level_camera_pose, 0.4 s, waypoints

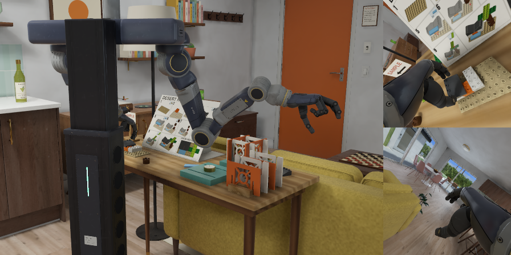R 433 241 1275, 55 82 -16, 79 -57 -22, 78, tips 15 0 124, 24 93 125, 6 93 125, -10 40 66, -22 39 59. L -325 458 1976, -4 100 3, -67 0 -74, 53, tips 15 -12 124, 23 -80 125, 6 -81 125, -10 -40 66, -21 -39 59. Base. Camera 523, 0 20 98, 100 0 0
R608560569555582484579443478078t500500500i500500500m500500500r500500500l500500500 L419614744496600503433500426053t500500500i500500500m500500500r500500500l500500500 B500500500

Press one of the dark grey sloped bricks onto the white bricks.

Rr500501500 L419614743482597516432499426038t500492500i500509500m500509500
